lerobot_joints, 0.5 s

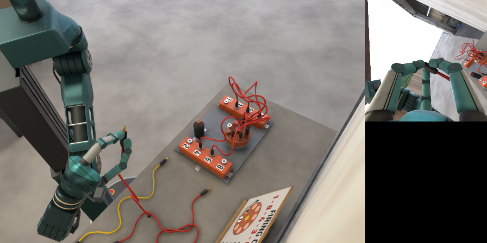R joints 107 50 76 145 -83 150, 135 -409 658, 89 43 13, 5 20 -98, 13, tips 0 -13 152, 14 8 153, -14 8 152. Torso joints 814. Base. Camera 149 -841 1180, 20 61 -77, 91 -40 -8
{"j1.pos": 106.7, "j2.pos": 49.6, "j3.pos": 76.1, "j4.pos": 145.1, "j5.pos": -83.2, "j6.pos": 150.2, "grip.pos": 9, "thumb_x.pos": 0.0, "thumb_y.pos": -12.8, "thumb_z.pos": 152.1, "index_x.pos": 13.9, "index_y.pos": 8.0, "index_z.pos": 152.5, "middle_x.pos": -13.9, "middle_y.pos": 8.0, "middle_z.pos": 152.4, "t1.pos": 814.0, "forward.pos": 0.0, "left.pos": 0.0, "turn_left.pos": 0.0}

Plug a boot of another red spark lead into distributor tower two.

{"j1.pos": 106.7, "j2.pos": 49.6, "j3.pos": 76.2, "j4.pos": 145.1, "j5.pos": -83.2, "j6.pos": 150.2, "grip.pos": 0, "thumb_x.pos": 0.0, "thumb_y.pos": -12.9, "thumb_z.pos": 151.2, "index_x.pos": 0.8, "index_y.pos": 2.0, "index_z.pos": 145.5, "middle_x.pos": -2.3, "middle_y.pos": 2.2, "middle_z.pos": 146.4, "t1.pos": 814.0, "forward.pos": 0.0, "left.pos": 0.0, "turn_left.pos": 0.0}
